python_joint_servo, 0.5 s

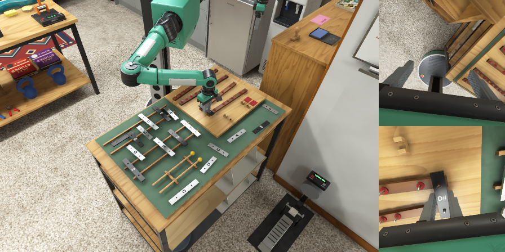R joints 112 94 -120 118 -96 84 52, 408 -515 56, 0 -1 -100, -46 -89 1, 23. L joints 112 22 -89 93 -69 98 -107, 550 33 309, 0 0 -100, 0 -100 0, 110. Torso joints 603. Base. Camera 643 -1478 1054, -22 62 -76, 94 33 0
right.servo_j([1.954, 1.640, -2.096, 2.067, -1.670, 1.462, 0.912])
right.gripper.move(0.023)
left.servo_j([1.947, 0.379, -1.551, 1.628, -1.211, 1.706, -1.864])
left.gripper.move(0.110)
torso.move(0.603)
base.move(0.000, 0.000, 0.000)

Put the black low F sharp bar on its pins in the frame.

right.servo_j([1.961, 1.642, -2.077, 2.069, -1.657, 1.486, 0.910])
right.gripper.move(0.034)
